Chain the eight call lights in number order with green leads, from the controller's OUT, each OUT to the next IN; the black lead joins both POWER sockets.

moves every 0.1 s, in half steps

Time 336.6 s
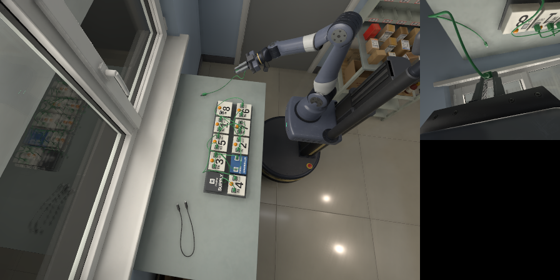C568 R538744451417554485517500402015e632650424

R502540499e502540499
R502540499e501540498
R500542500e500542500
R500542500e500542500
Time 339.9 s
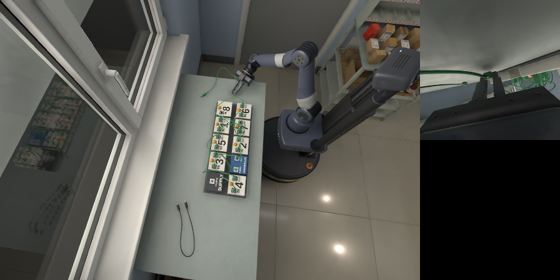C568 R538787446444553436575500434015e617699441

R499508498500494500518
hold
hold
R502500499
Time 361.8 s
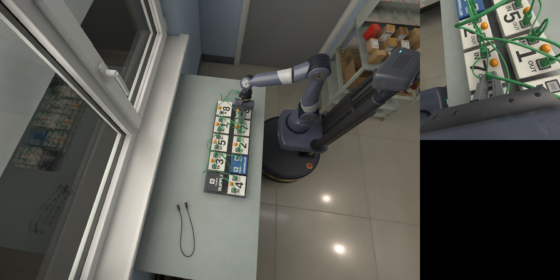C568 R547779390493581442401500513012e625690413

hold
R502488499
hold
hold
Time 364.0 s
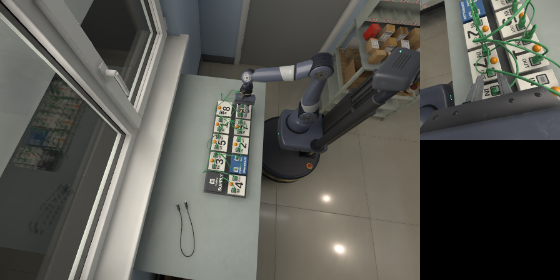C568 R548770395493581442401500513032e628689414

R508398546
R507404538
R505416530
R504442520
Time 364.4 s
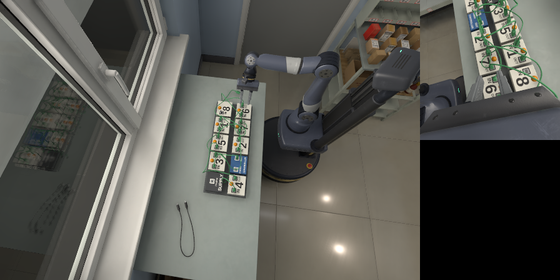C568 R549750404493581442401500513032e633688414

R503464510
R501484504
hold
hold
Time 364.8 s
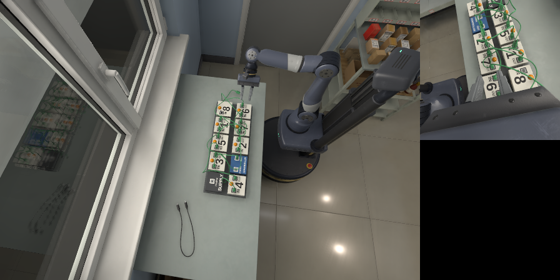C568 R549745405493581442401501513032e633688414

hold
hold
hold
R500502500
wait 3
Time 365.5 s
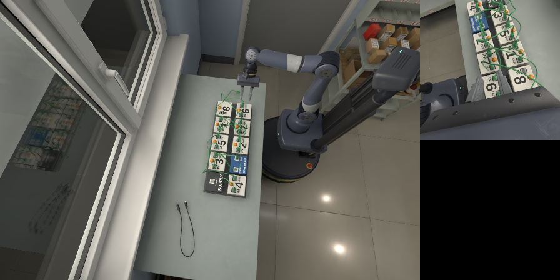C568 R549745405493581442401501513032e633688415

B500496500
B500484500
R501498504 B500468500
B500455499
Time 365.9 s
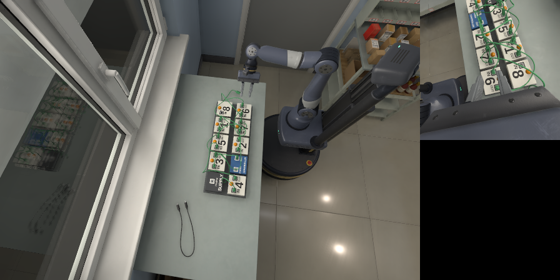C568 R550745414493581442401501513032e634688421

B500448499
B500451499
B500459500
B500472500
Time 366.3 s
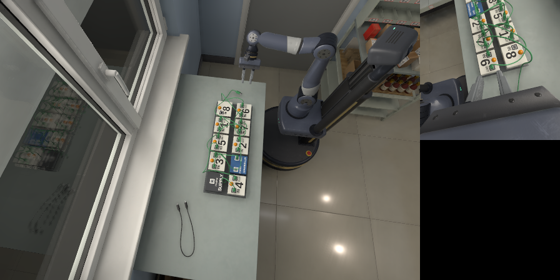C568 R553745435493581442401501513032e637688442

B500488500
hold
hold
hold
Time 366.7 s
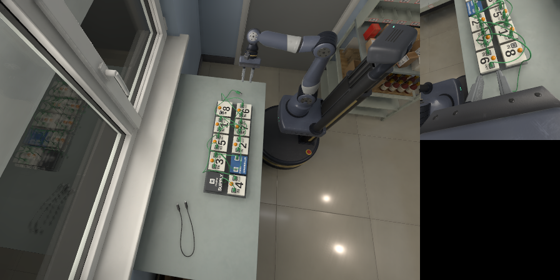C568 R553745435493581442401501513032e637688445

hold
R496504507501504498504
R490508516502508493500
R487512521504518486500
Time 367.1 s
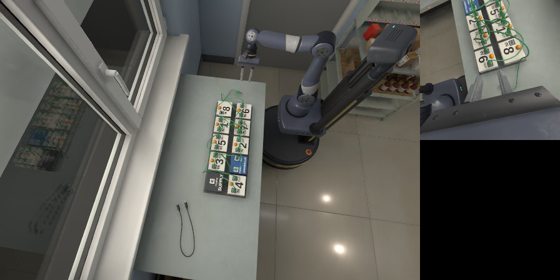C568 R551746438493582443402504517036e636688445

R489516518506528479500
R490520516508538472500
R490522516511544467500
R491522513512548465500
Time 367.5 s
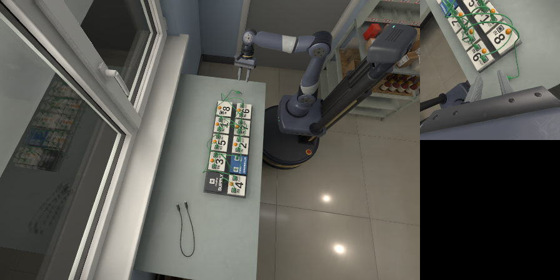C568 R549751441496587451414522546036e632689446

R493520512512548465500
R493520512513548467500
R491522511512548465500
R493522511510548465500
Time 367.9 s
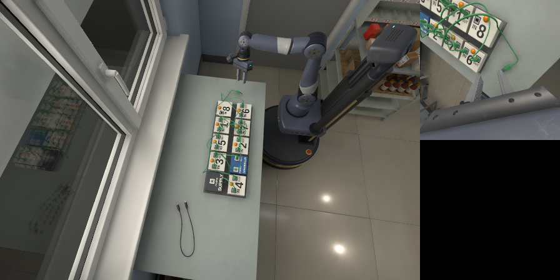C568 R547756444504591460444535575036e627691447

R493522511510548465500
R495522512512550463500
R493522512512548463500
R493522512512548465500
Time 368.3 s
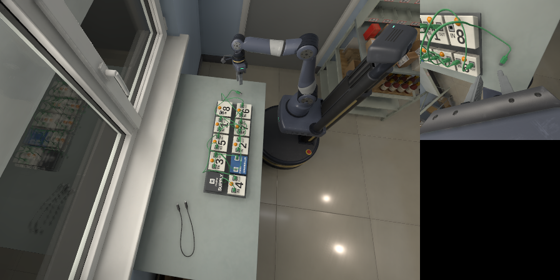C568 R545761446515592465485537592036e619693448

R493522512512548465500
R493520511512548465500
R493520512510548465500
R493520512510548465500
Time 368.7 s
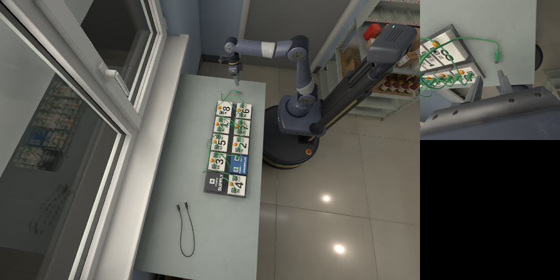C568 R544765449527590466528527592036e610698450

R493520512512548465500
R494522514512548465500
R494526514511546467500
R497538509508538472500
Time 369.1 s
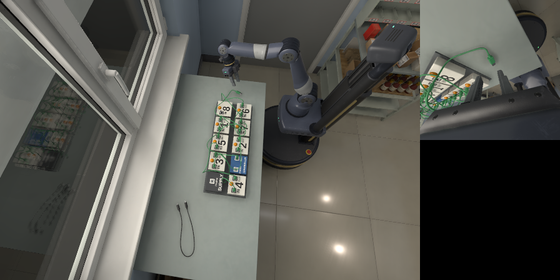C568 R542771452537585463563507578036e602704453

R501548504507526481500
R504544499503514491500
R505530496
R506514498
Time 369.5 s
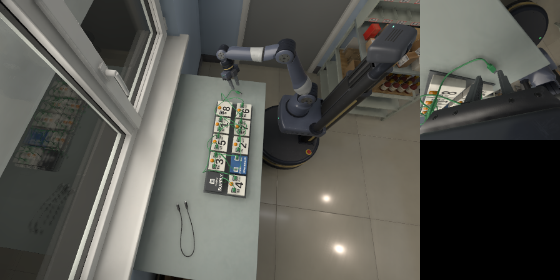C568 R542779451539583461570501572036e598707454

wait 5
R502498499
hold
hold
R504498501492498502500
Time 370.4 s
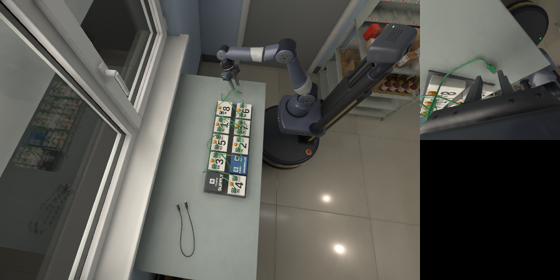C568 R543779451539584461570501572036e598706454

R507498502485498505500
R511500503478498504500
R515504502476498505500
R516510497476498505500
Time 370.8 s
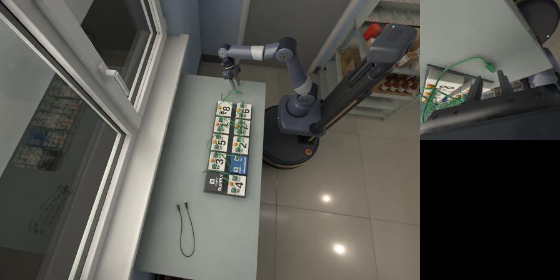C568 R545780451537578450568514572036e599707457

R517514493480498504500
R513522488486498502500
R511528486492498502500
R507528488
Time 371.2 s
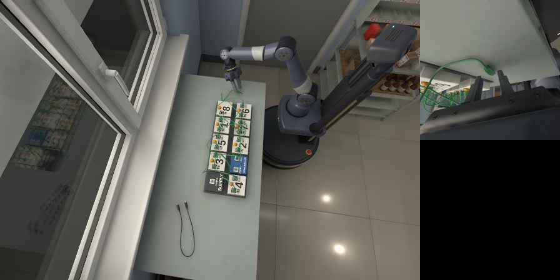C568 R547785449536573442567523571036e599707459

R503524491
R502518493
R501510496
hold
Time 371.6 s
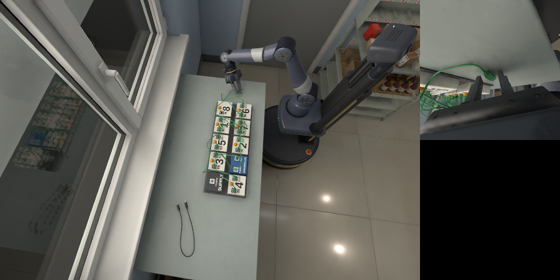C568 R548788448536573442566523571036e598708458

R501508498498502501464
hold
R498508494499500502500
hold
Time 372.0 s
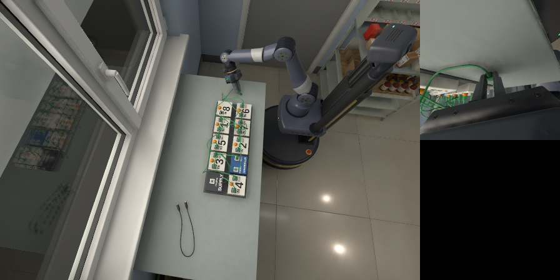C568 R548788448537573442567523571015e598708459

hold
hold
R499504496
hold
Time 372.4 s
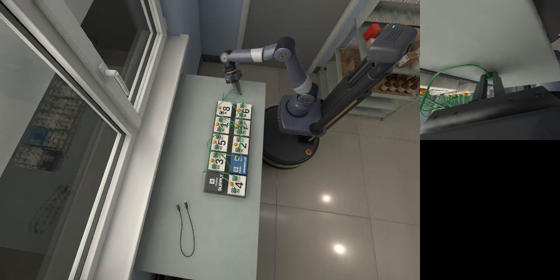C568 R548788448537573442566523571015e598708459

hold
hold
R499492496
R498476494
R495446491502500506500
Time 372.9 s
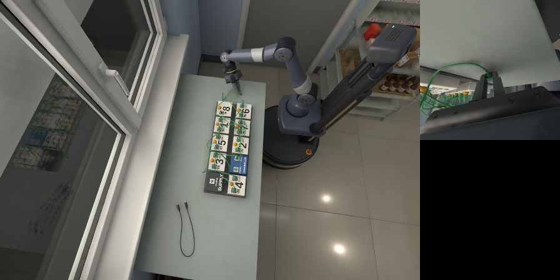C568 R547786447536573442567524571015e599707458

R492422488505498511500
R490408480516496524500
R486406475526492538500
R483412470532490549500
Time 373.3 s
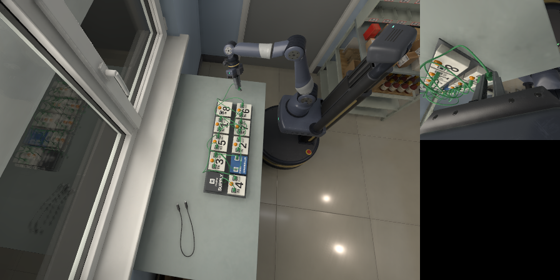C568 R545768443524584452560527576015e610698451

R479424467532490551500
R476430463533490553500
R473438458530490551500
R466448450531490553500
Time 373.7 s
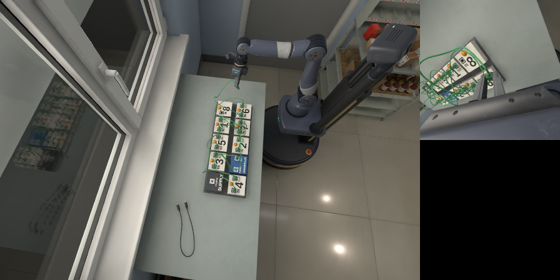C568 R539753435491596474542527586015e628690442

R462462445533490553500
R461476439532490551500
R458488436532490551500
R456500436532490551500
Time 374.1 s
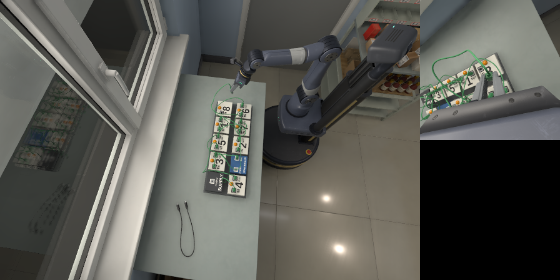C568 R530748422456590496526518595015e640687437

R459508439530490550500
R465522448526492544500
R470534457522492537500
R478552467517494528500
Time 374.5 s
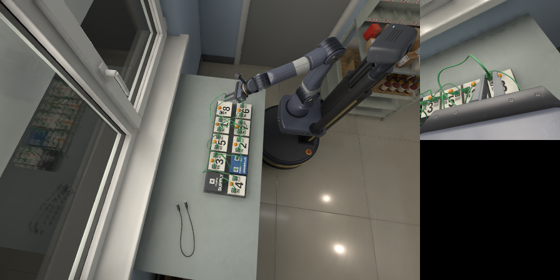C568 R522752410429570508516505599015e640687434

R484566476513496521500
R491578484508496512500
R494578493
R498562499
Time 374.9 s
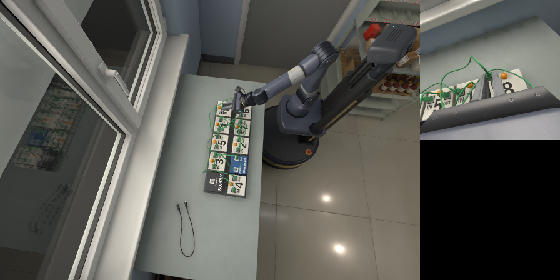C568 R520768406422561510513500599015e633689430

R500536500
R502516501
R501504502
hold
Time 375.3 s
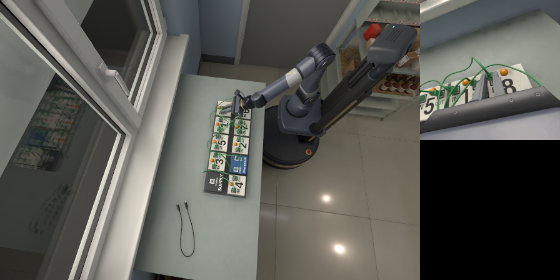C568 R520773406422562510513500599015e630690429

hold
hold
hold
R501498502
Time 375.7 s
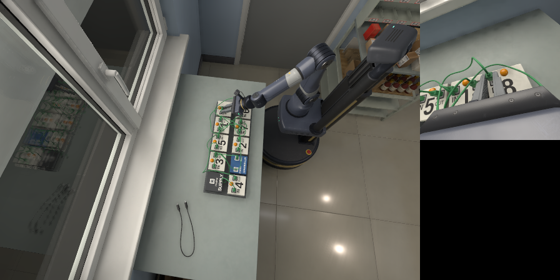C568 R520773406422562510513500599015e630690429

R501498504
hold
R501498502
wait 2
R499502502500500492500
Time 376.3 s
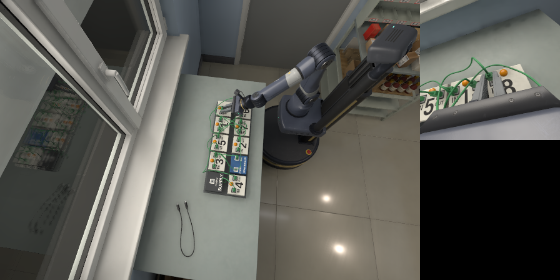C568 R520773406422562510513500599015e630690429

R499504502499500484500
R499504502498500480500
R499504502497500482500
R499508502498500488500
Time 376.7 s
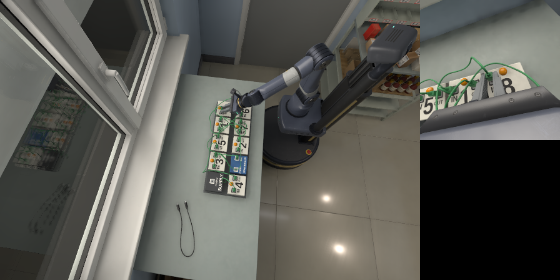C568 R519774406431571509513500599015e628690429

R501512502
R501514502
R501514502
R501514502
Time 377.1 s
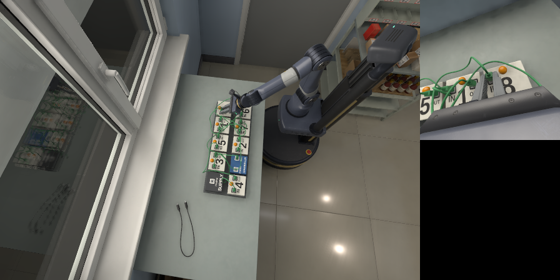C568 R519776407432573509513500599015e627691429

R501518502
R501520502
R501526502
R501528502
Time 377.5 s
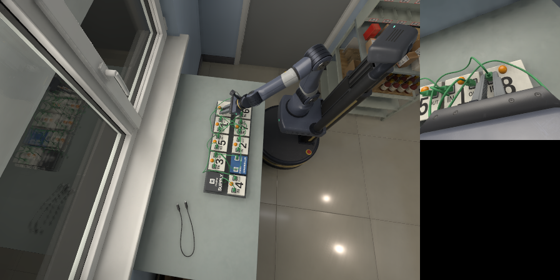C568 R519777407430571509513500599015e626691428

R499528502
R499526502
R499520502
R499514502
